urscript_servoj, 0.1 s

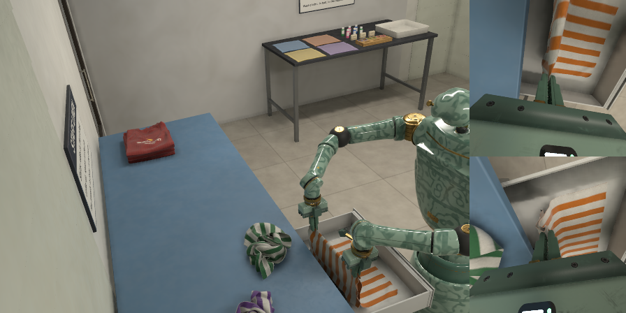R joints 98 26 -102 69 -107 85 -73, 612 -159 832, 1 13 -99, -100 1 -1, 4. L joints 96 25 -92 69 -116 94 -76, 611 138 857, 0 -14 -99, -100 2 0, 3. Torso joints 250. Base. Camera 1259 998 1986, -24 -82 -51, -94 33 -9
servoj([1.7135, 0.4594, -1.7728, 1.2003, -1.8693, 1.4755, -1.2686]) # right
rq_move(246) # right
servoj([1.6688, 0.4316, -1.6038, 1.1999, -2.0221, 1.6405, -1.3248]) # left
rq_move(247) # left
set_torso([0.250])
set_base([0.000, 0.000, 0.0000])

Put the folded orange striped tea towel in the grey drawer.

servoj([1.7138, 0.5099, -1.7820, 1.3302, -1.9128, 1.4460, -1.1696]) # right
rq_move(255) # right
servoj([1.6564, 0.4932, -1.6074, 1.3500, -2.0571, 1.6174, -1.2320]) # left
rq_move(243) # left
set_base([0.000, 0.000, -0.0001])
